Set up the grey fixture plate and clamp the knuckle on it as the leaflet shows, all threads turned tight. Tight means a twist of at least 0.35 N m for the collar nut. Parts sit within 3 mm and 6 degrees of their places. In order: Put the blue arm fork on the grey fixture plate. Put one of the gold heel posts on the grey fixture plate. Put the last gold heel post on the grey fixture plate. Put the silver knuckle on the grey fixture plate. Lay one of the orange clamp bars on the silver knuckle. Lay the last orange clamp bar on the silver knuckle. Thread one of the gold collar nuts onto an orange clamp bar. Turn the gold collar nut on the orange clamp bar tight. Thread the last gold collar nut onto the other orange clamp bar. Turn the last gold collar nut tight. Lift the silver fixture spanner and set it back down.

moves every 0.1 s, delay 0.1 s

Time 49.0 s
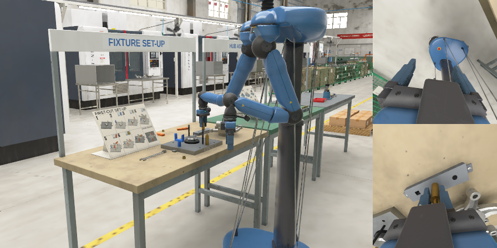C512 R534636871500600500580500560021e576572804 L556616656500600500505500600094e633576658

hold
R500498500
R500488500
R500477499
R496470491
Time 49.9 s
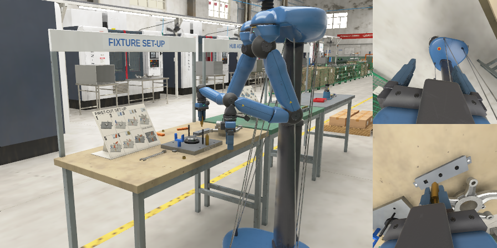C512 R529622861500600500580500560021e576576796 L556616657500600500505500600094e633576658

R476502451
R476505451
R476506451
R476508451
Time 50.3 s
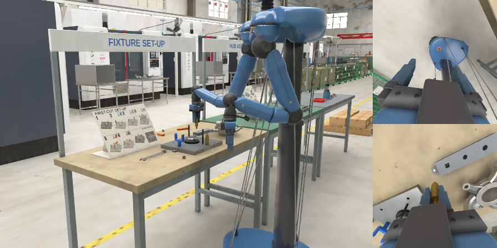C512 R518623839501600500580499560021e576579785 L556616656500600500505500600094e633576658

R476509452
R478508456
R481507462500500501500
R486505471
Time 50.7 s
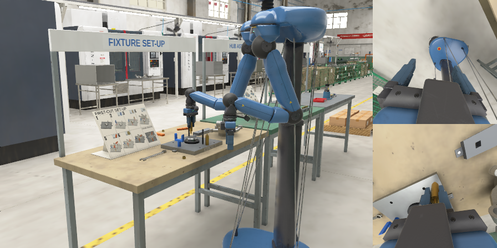C512 R509626821501600500580499560021e576580779 L556616656500600500505500600094e633576658

R491503481
R495501491
hold
R500499500
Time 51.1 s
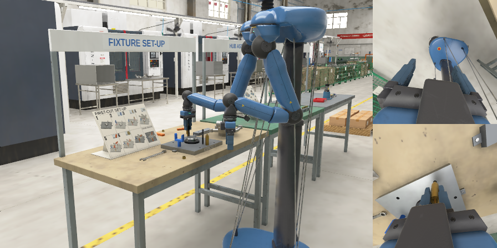C512 R504628811500600500580500560021e575580777 L556616656500600500505500600094e633576658

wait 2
R501500500
R501502500500501500500
R501505500
R501506500
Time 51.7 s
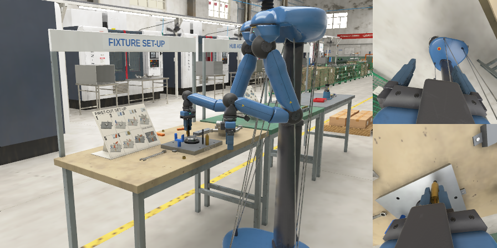C512 R504629811500600500581500559021e576580777 L556616656500600500505500600094e633576658

R501507500
R500507500
R500508500
R500508500
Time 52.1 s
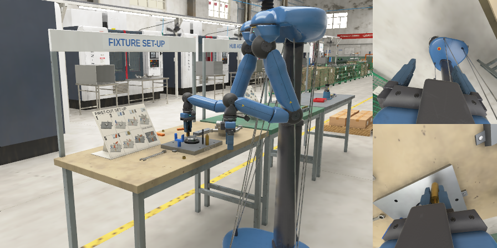C512 R505633812500600500581500559021e576581776 L556616657500600500505500600094e633576658

R500506500
R500504500
hold
hold
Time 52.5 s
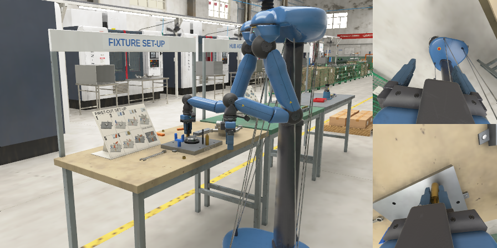C512 R504635812500600500581500559021e576580776 L556616656500600500505500600094e633576658

hold
R500502500500500500521
hold
hold
hold
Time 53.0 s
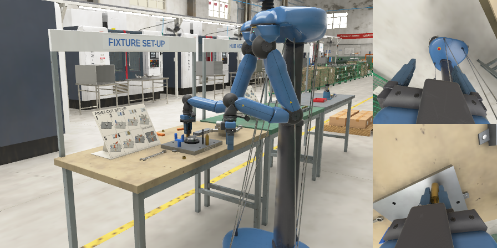C512 R505635812500600500581500559034e576581776 L556616656500600500505500600094e633576658

R500501500
hold
R501497500
R501485500
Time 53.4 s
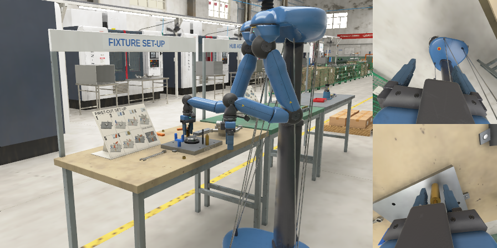C512 R505635812500600500581500559042e576581776 L556616656500600500505500600094e633576658

R500472500500501500500
R502460502500506500500
R506453505500513501500
R517458512502524505500
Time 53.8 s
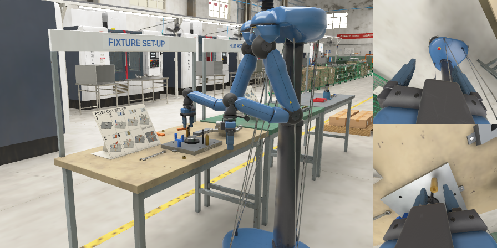C512 R506619813499600500586501551042e576580777 L556616656500600500505500600094e633576658

R528466519503533508500
R535477523502538508500
R537486525501540507500
R537492525500541505500
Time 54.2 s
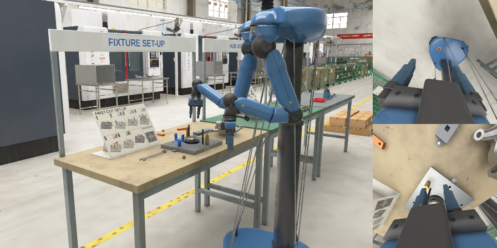C512 R520608822489599507599512498042e585583775 L556616656500600500505500600094e633576658

R536495523499541504500
R535497522498541503500
R535499522497540503500
R535501522497540503500
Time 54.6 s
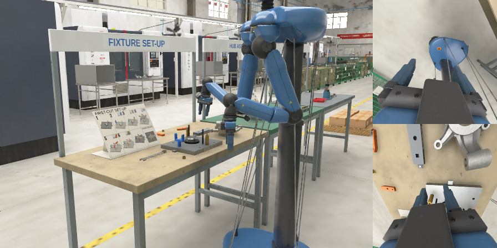C512 R536606832489599511578516440042e591584774 L556616656500600500505500600094e633576658

R536502522497540503500
R536502522498541502500
R537502523498541502500
R539504524497540502500
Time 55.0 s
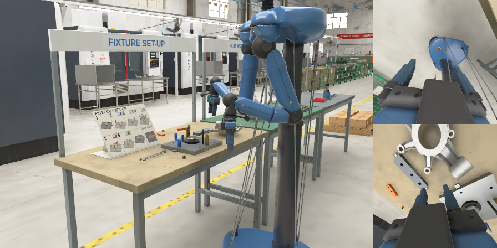C512 R552607842492599513526515405042e594584774 L556616656500600500505500600094e633576658

R540506524497539502500
R541508524496537501500
R540509523496534500500
R531511518495525499500
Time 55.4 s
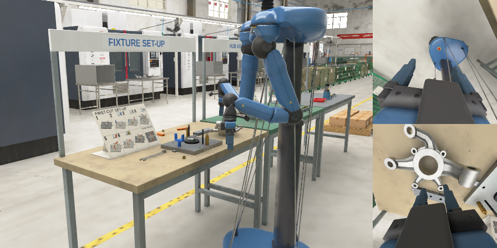C512 R570610853496599510470508405042e596583777 L556616656500600500505500600094e633576658

R520511511494515498500
R510506505497507498500
hold
R499499499500500500500
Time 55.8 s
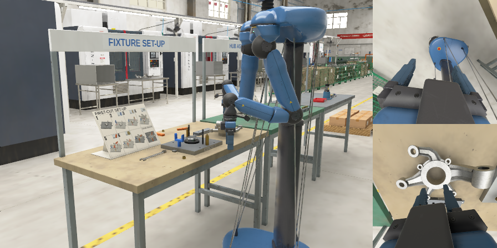C512 R576614856499600505456504410042e596583781 L556616657500600500505500600094e633576658

hold
R500502500500500500493
R500514500499500500500
R500527499498499499500
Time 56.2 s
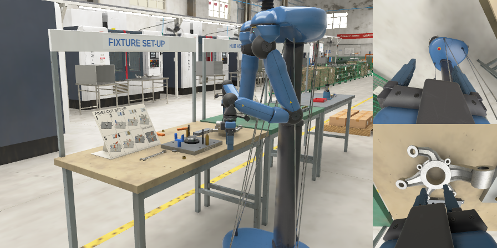C512 R575616856499600504456503410037e596583780 L556616656500600500505500600094e633576658

R500538498497499499500
R500544498497500499500
R500540499498500500500
R500532499
